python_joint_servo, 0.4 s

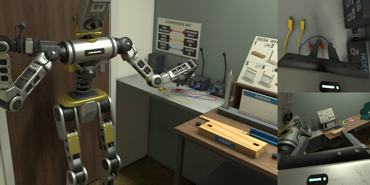R joints 20 47 49 124 -45 91 -15, 265 -276 454, 30 95 -7, 95 -30 4, 110. L joints 21 33 74 72 -48 -105 79, 77 697 45, -55 10 -83, 17 99 0, 29. Torso joints 462. Base. Camera 1496 -778 737, -74 58 -35, 61 80 3
right.servo_j([0.349, 0.829, 0.851, 2.159, -0.779, 1.582, -0.267])
right.gripper.move(0.110)
left.servo_j([0.373, 0.583, 1.296, 1.249, -0.840, -1.829, 1.379])
left.gripper.move(0.029)
torso.move(0.462)
base.move(0.000, 0.000, 0.000)

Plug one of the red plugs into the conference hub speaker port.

right.servo_j([0.346, 0.826, 0.853, 2.161, -0.779, 1.583, -0.268])
left.servo_j([0.492, 0.682, 1.341, 1.038, -0.955, -1.867, 1.630])
torso.move(0.463)
